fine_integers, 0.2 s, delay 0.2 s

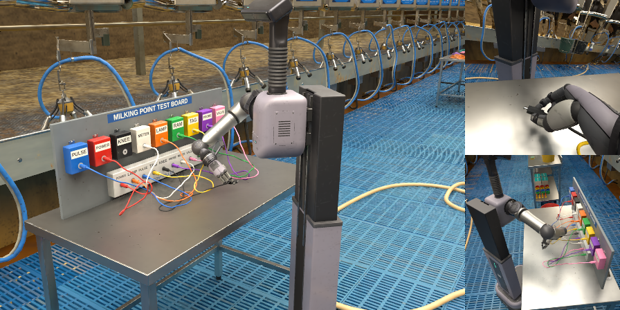R 155 -293 845, -63 -2 -78, -4 100 1, 1, tips 13 31 104, 15 52 106, 5 36 60, -8 34 54. Base. Camera 462 1507 1530, -16 -94 -30, -99 17 0
15541,-29333,84480,555,-24652,79,92,1279,3053,10400,1513,5164,10563,507,3646,6026,-835,3423,5391,0,0,0

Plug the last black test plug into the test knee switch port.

15525,-29409,84885,561,-24606,105,0,1589,5473,9303,1743,2765,9458,508,3649,5604,-835,3424,5113,0,3,0
